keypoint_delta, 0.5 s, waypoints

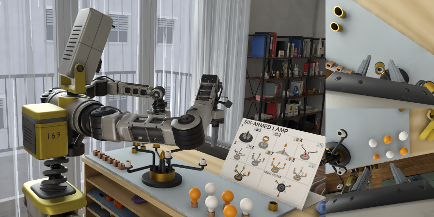R 167 346 1229, 0 100 0, 64 0 -77, 60. L -3 450 1704, 6 100 7, 83 -1 -56, 50. Base. Camera 613, 1 18 98, 100 -3 0

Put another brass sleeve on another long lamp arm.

R500500500 L396581642497501500482501471 B500500500
